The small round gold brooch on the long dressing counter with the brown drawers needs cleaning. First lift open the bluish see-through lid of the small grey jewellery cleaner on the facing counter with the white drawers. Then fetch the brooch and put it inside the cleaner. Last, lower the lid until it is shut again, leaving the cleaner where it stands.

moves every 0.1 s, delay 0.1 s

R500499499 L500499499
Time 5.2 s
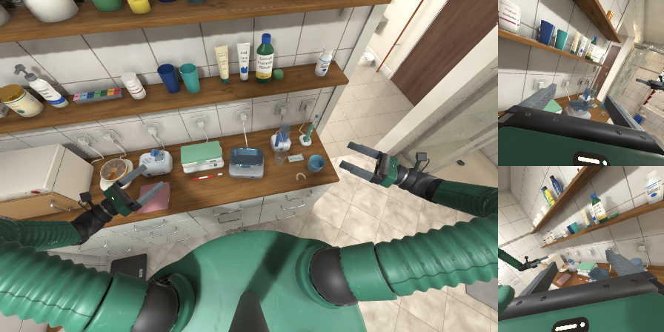C560 R583637339416507554554525580110e610572261 L414654328565507575576487436110e388576255

Re504503493
Re509508483
R500499498e512513476
Re512516474
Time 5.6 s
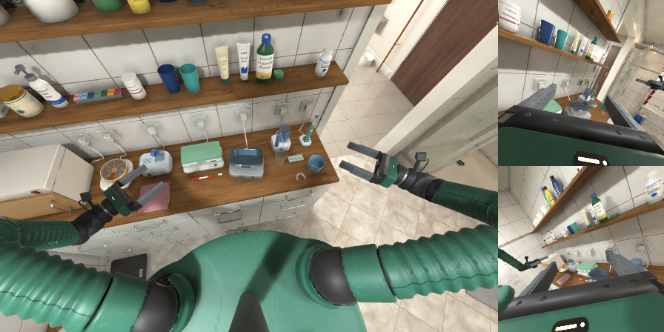C560 R583637339416507554554525580110e612574258 L415654328565507575576487436110e388576255

Re512518474
Re512520474
R497500500500501499460e509517477
R488504503499503498460e502505486
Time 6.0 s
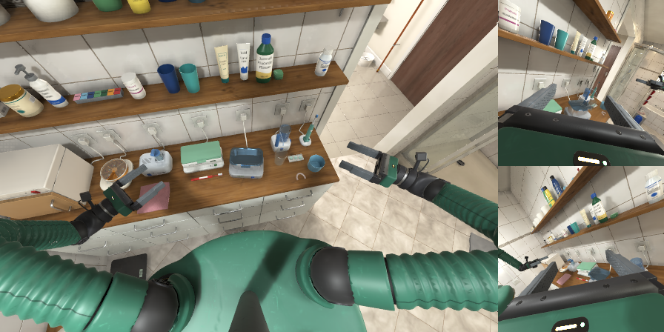C560 R583637339416507554554525580109e617581247 L414654328565507575576487436110e388576255

R477509506497505496463e496493494
R466513510495507494500e493487497
R458516513494509492500
R453519515493511491500
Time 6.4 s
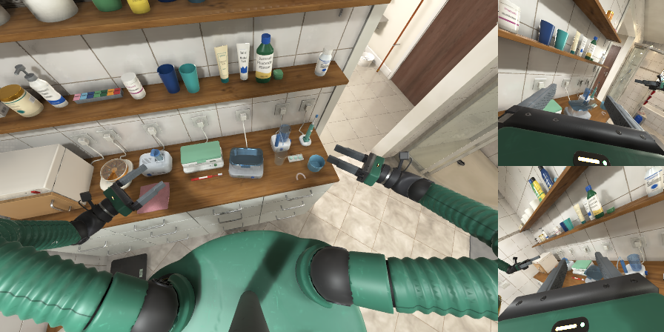C560 R572641343422515560562526574065e616581243 L414654328565507576576487436110e388576255

R452521516493512490500
R454523520493512490500
R457524523493511490500e522545505
R462522524493509491500e529579508
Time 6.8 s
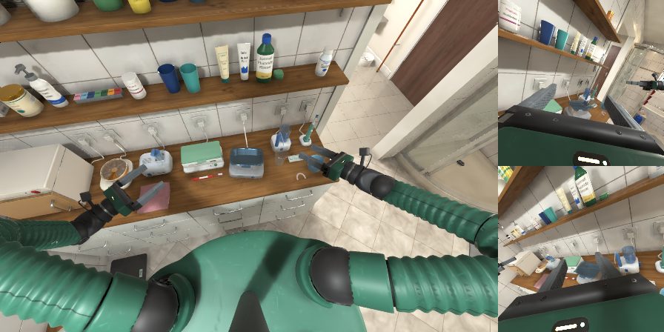C560 R553651352436531570576523560065e617581245 L415654328565507576576487436110e389576255

R468519524493508492500e524598517
R468518525494509492500e510597537 Le500500501
R462518526494510492500
R455517522494511492500
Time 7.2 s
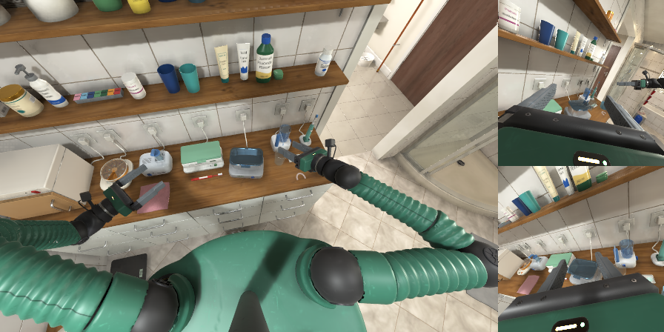C560 R537660363448545573585518549065e625617254 L414654328565507576576487436110e388576256

R449517515494511492500
R447516505494511492500
R447516495494511491500
R450521491493512491500
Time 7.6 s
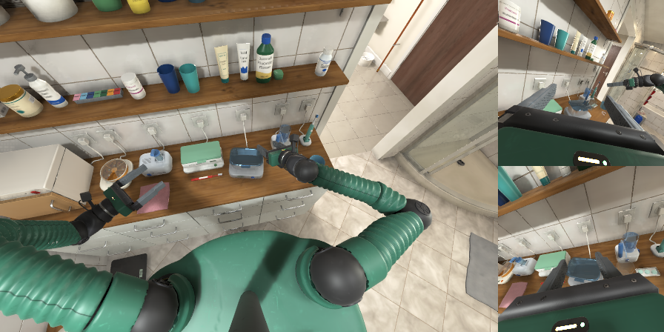C560 R517667368465557575593512534065e615634284 L415654328565507576576487436110e388576255

R454528491493513491500e430513565
R462538494493513492500
R470547497494513493500
R481553498495512495500
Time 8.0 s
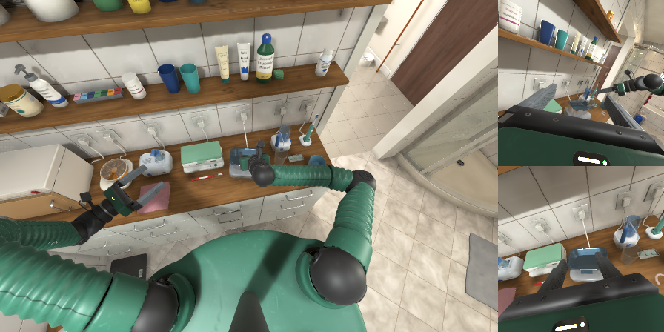C560 R500681367486567573599503516065e590640310 L415654328565507576576487436110e389576255

R491556496496510497500
R498554495496509499500
R501550494497507500500
R502542495498506500500
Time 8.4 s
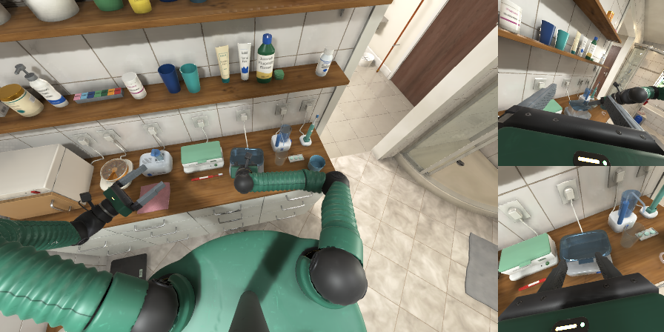C560 R496704366500572570600500500065e575649314 L415654328565507576576487436110e389576255

R502533496498505500500
R501519497
R501507498
hold
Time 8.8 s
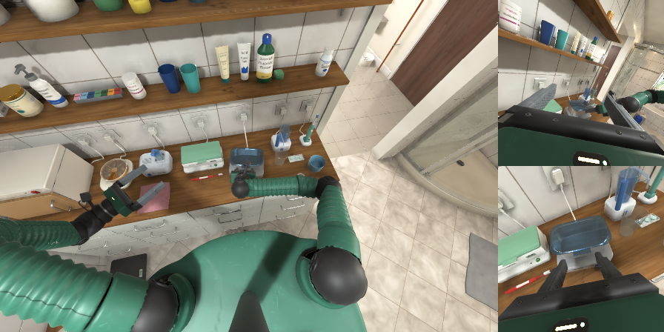C560 R496716365504573568600499495065e571656312 L415654328565507576576487436110e389576255

hold
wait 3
R501498499
R502498498
hold
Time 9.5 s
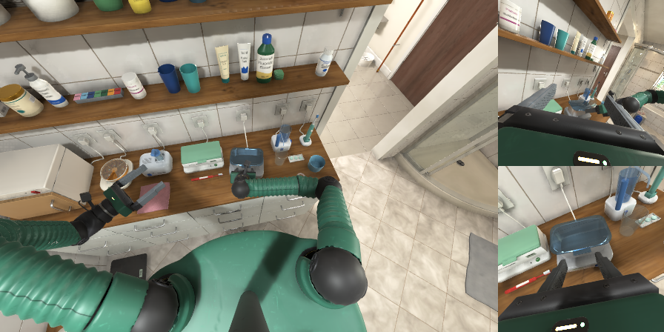C560 R496716365504573568600500495065e571656312 L415654328565507576576487436110e389576255

hold
hold
R502504506
R502510512
R503513515
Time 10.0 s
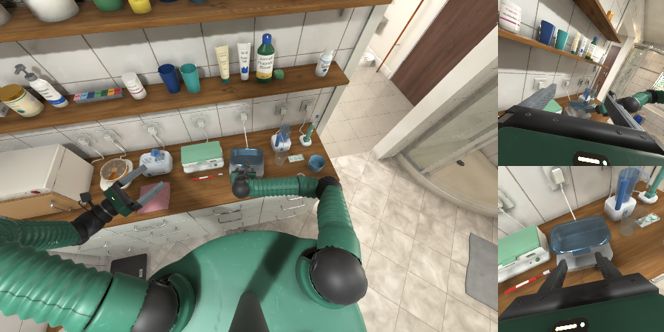C560 R496717366504573568600500495065e571656312 L415654328565507576576487436110e389576255

R503514516501500501500
R503512513
R503509509
R502504504
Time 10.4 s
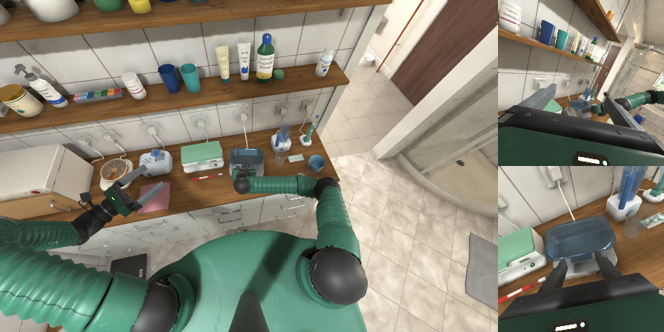C560 R497723372504573568600500494065e570657312 L415654328565507576576487436110e389576255

hold
hold
R501498499500500500482
hold
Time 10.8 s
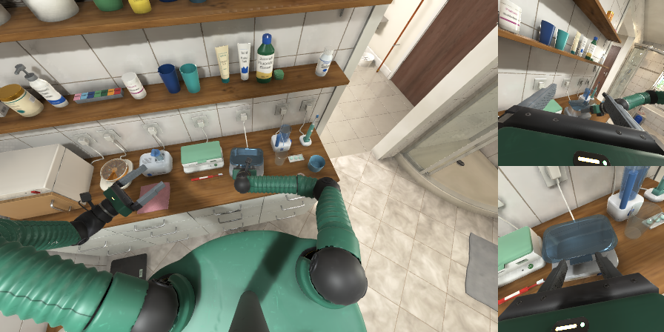C560 R497724374504573568600500495065e570657312 L415654328565507576576487436110e389576255

R501499500
hold
R501498500
R501493500500500500496 L501499499
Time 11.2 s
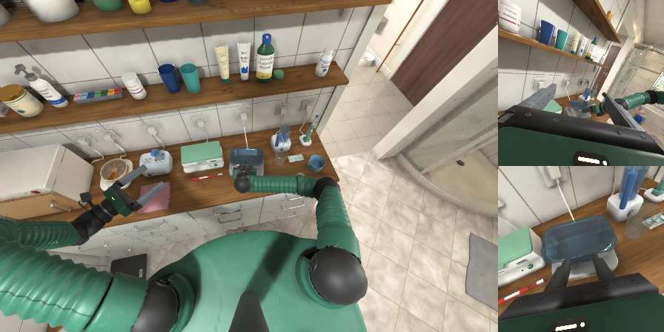C560 R497724374504573568600500495050e570657312 L415654328565507576576487436110e389576255

R501485500
R501476502502499501500e504495502
R501471505503499501500
R501467509503500500500
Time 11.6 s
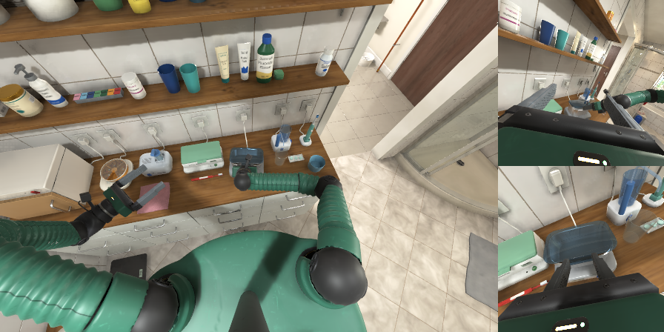C560 R497717374503573569600500495050e571655313 L415654327565507575576487436110e389576255

R501465514503500500500
R502466519503500500500
R502469522503500500500
R502473526503500500500
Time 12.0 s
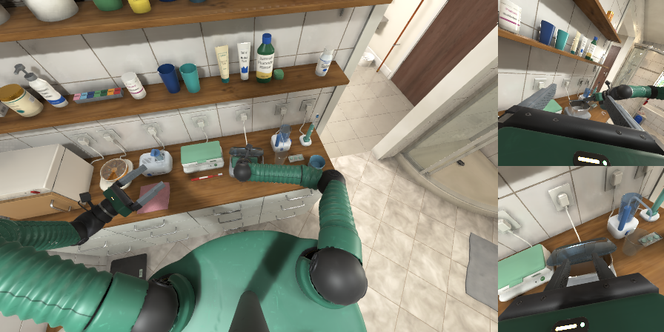C560 R497703381503570571600500495050e572649316 L415654328565507576576487436110e389576255

R503476529504500500500
R503480532504500500500
R503484534
R503489533503500500500
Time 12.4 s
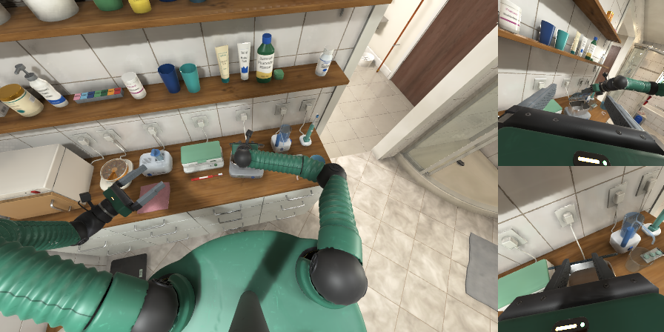C560 R498694395503567574600500495050e570643319 L415654328565507576576487436110e389576255

R503494531504500500500
R503497524
R502500517502500500500
R502500509
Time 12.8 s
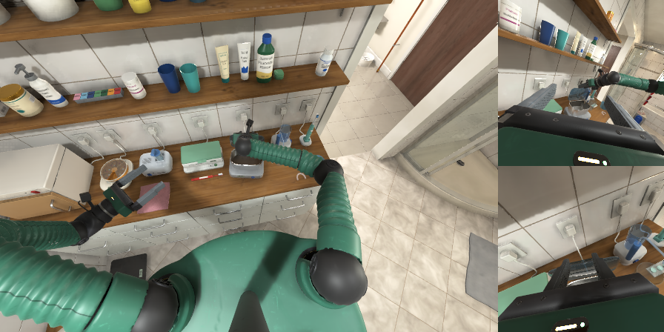C560 R499692406504565576600500495050e567640321 L415654328565507576576487436110e389576255

hold
hold
hold
R502500499500500500515
hold
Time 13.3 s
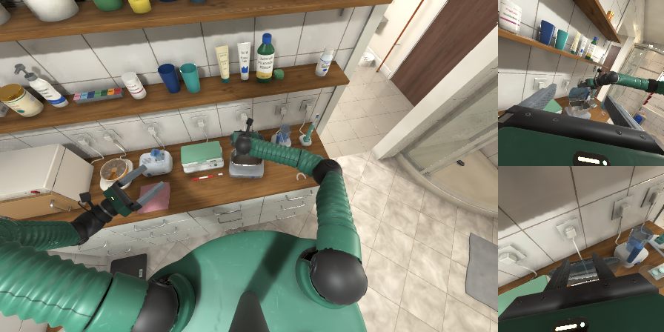C560 R499692408504565576600500495050e566640321 L415654328565507576576487436110e389576255

hold
hold
R501496495
R501490487e504502498
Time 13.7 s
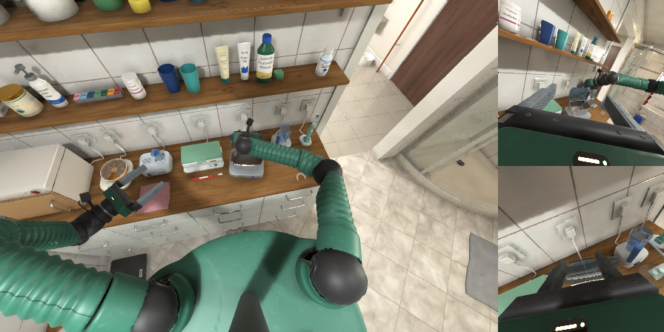C560 R499692408504565576600500495065e566640321 L415654328565507576576487436110e389576255

R501485477
R502482468499498500500
R504484459497495500500
R507487451496491500500
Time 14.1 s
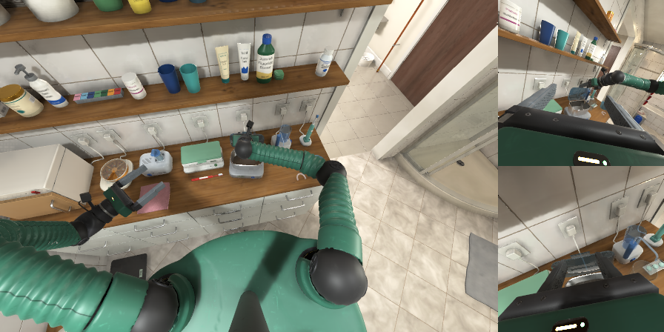C560 R499688399503565576600500497065e571640319 L415654327565507575576487436110e389576255

R509491446494488499500
R511493445493487499500
R511495446493488499500
R510495449494489499500e526498485
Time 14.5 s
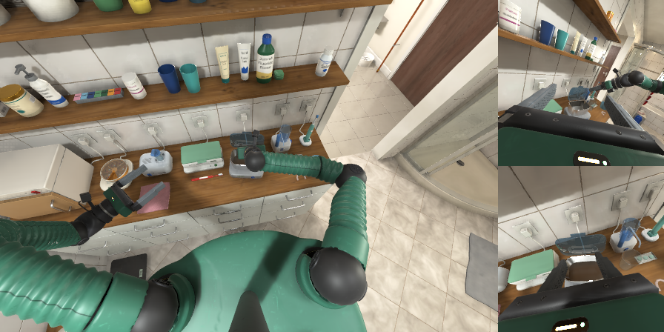C560 R502683378491570571599500513065e585638314 L415654327565507575576487436110e389576255

R508495455494490499500e522498486
R506496463495491499500e516496489
R504497475496494499500e511497493
R502499488
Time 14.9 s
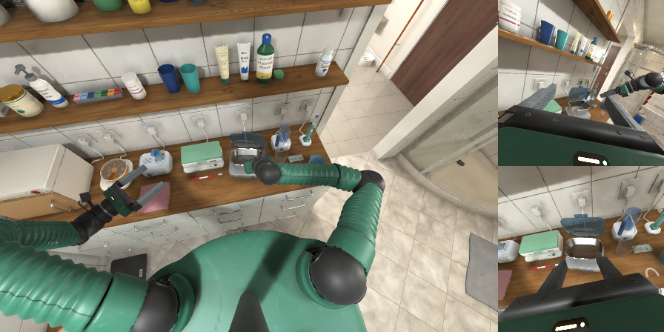C560 R505681359482575564596500527065e594636308 L415654328565507575576487436110e388576255

R501499497
hold
R501499499
B500500501
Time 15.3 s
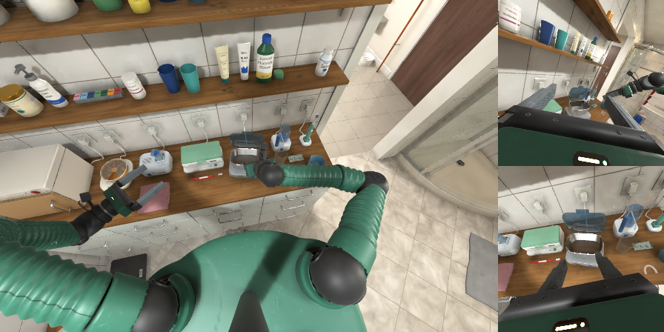C560 R505681356481576562596500529065e596636307 L415654328565507575576487436110e389576255

B500501504
B500502508
B499503511
B499504515
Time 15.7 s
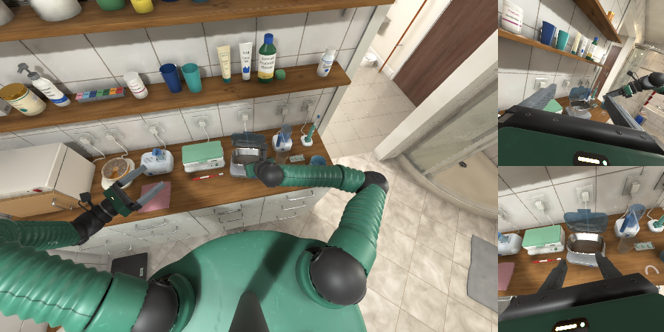C560 R505681356481577562596500529065e595636307 L414654328565507576576487436110e388576255

B499504520
B499505524
B498506528
B498508531
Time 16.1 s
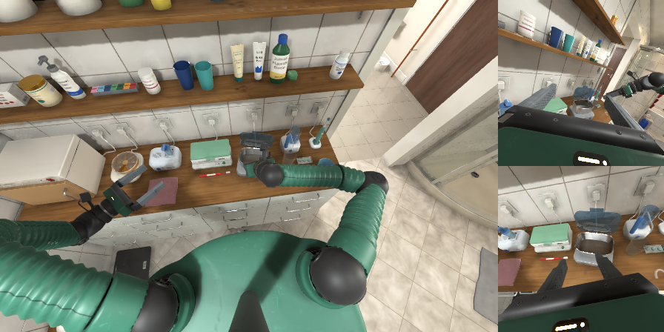C560 R505681356481577561596500529065e595636307 L415654328565507576576487436110e388576255

B498508535
B498509539
B497510542
B497511545
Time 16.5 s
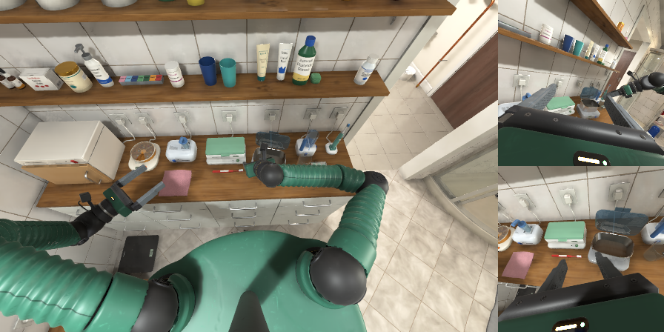C560 R505681356481577561596500529065e595636307 L415654328565507576576487436110e388576255

B497511549
B497512553
B497513556
B496513558
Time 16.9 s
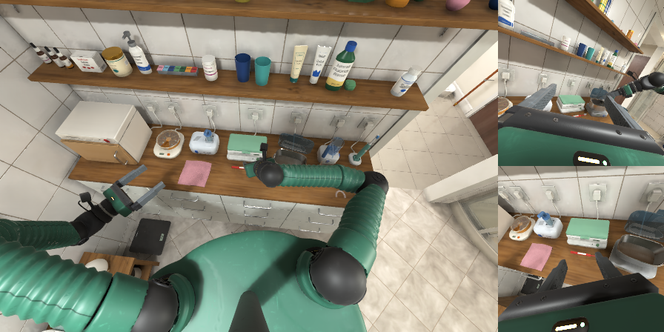C560 R505681356481577561596500529065e595636307 L415654328565507576576487436110e388576255

B496514561
B496515564
B496515567
B495516569
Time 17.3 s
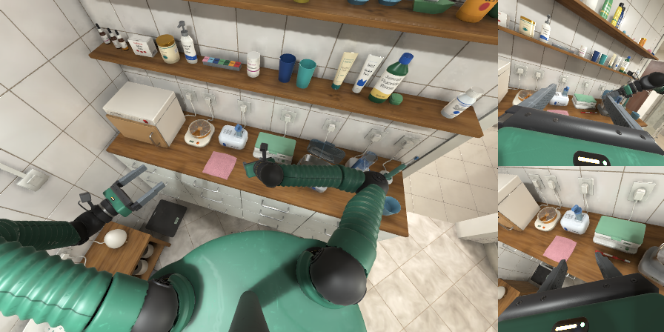C560 R505681356481577561596500529065e595636307 L415654327565507576576487436110e388576255

B495517571
B495517574
B495517576
B495517577
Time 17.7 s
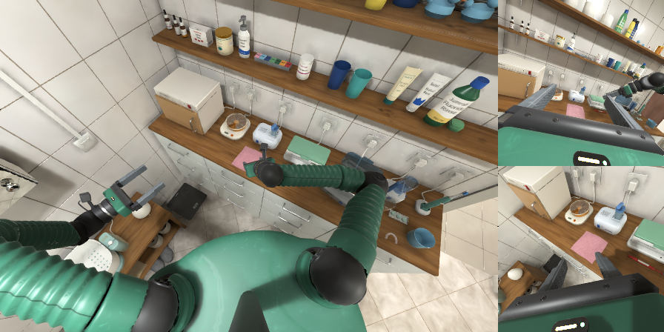C560 R505681356481577561596500529065e595636307 L415654327565507576576487436110e388576255

B495518579
B495518580
B494519581
B494519583
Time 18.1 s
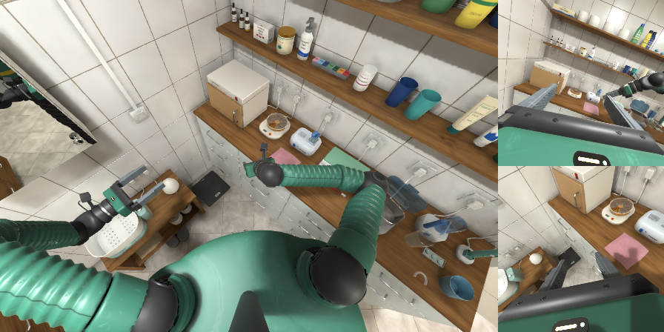C560 R505681356481577561596500529065e595636307 L415654327565507576576487436110e388576255

B494519584
B494519584
B494520584
B494519585
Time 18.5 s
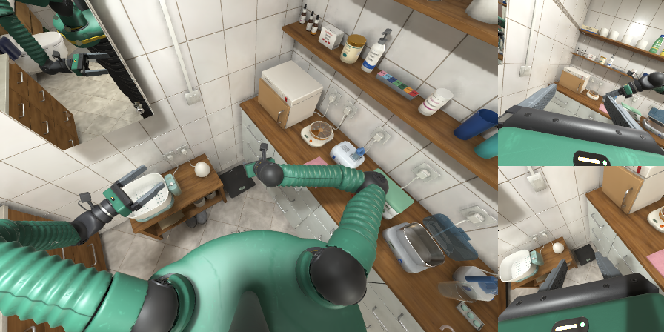C560 R505681356481577561596500529065e596636307 L415654327565507576576487436110e389576255

B494519585
B495519585
B495520585
B494519584
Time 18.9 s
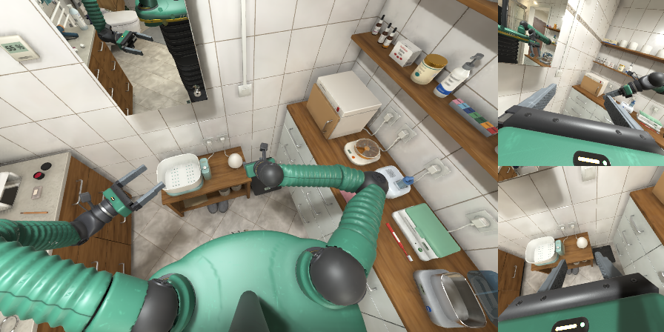C560 R505681356481577561596500529065e596636307 L415654327565507576576487436110e389576255

B494519583
B494519583
B494519582
B495518580
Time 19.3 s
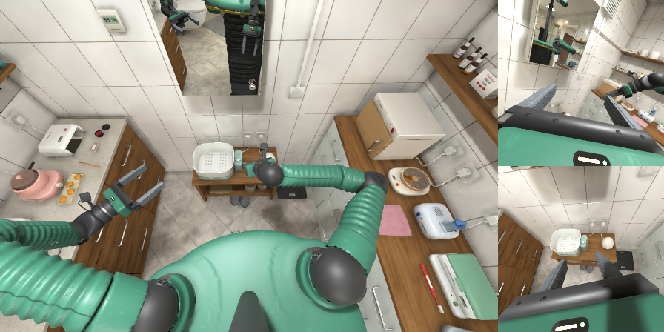C560 R505681356481577561596500529065e596636307 L415654327565507576576487436110e389576255

B495518579
B494518578
B495517576
B495517574
